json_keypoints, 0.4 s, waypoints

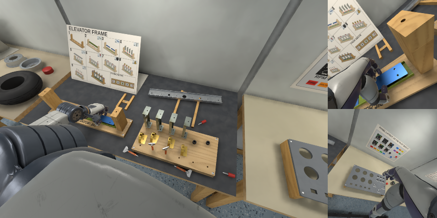R 391 -470 556, 0 0 -100, 100 0 0, 96, tips 15 -12 123, 21 106 124, 4 106 125, -13 107 122, -28 104 102. L 297 567 40, 2 0 -100, -96 -29 -2, 20, tips 17 -22 107, 17 -70 108, 6 -45 63, -10 -43 56, -22 -42 51. Base. Camera 112 42 699, 51 34 -79, 56 -83 0
{"right": {"points": [391.5, -469.8, 676.4, 333.5, -469.8, 556.4, 449.4, -469.9, 556.3], "thumb": [15.0, -12.0, 123.1], "index": [21.1, 105.6, 124.2], "middle": [4.0, 106.3, 125.3], "ring": [-12.5, 106.7, 121.6], "little": [-28.1, 104.4, 102.2]}, "left": {"points": [294.6, 567.6, 159.5, 277.7, 561.6, 39.1, 316.5, 573.2, 39.9], "thumb": [16.7, -22.0, 106.9], "index": [16.9, -70.1, 108.0], "middle": [6.1, -44.8, 63.0], "ring": [-10.0, -43.3, 55.9], "little": [-21.7, -41.5, 51.2]}, "base": [0.0, 0.0, 0.000]}

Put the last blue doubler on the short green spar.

{"right": {"points": [391.6, -469.5, 676.5, 333.6, -469.5, 556.5, 449.6, -469.6, 556.4]}, "left": {"points": [295.5, 571.4, 150.8, 285.9, 564.1, 30.7, 310.2, 571.4, 31.0], "thumb": [16.8, -28.9, 104.6], "index": [18.0, -62.8, 105.6], "middle": [6.1, -44.9, 63.0], "ring": [-10.2, -43.6, 55.6], "little": [-21.0, -40.6, 52.0]}, "base": [0.0, 0.1, 0.000]}
